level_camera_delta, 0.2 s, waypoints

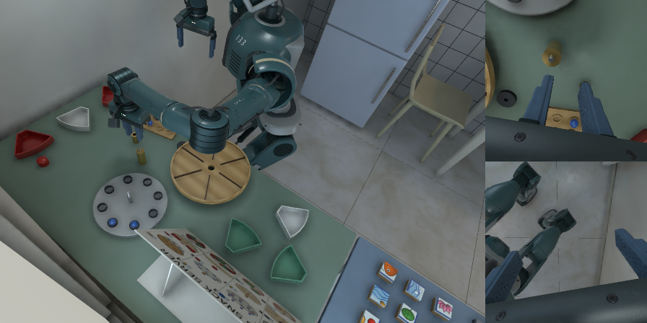R -78 629 959, 0 100 -2, -93 1 37, 110. L -242 751 636, 0 100 0, -91 0 42, 31. Base. Camera 870, 11 79 60, 99 -14 0

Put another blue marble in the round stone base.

R500500500 L505499567501500500500 B500500500
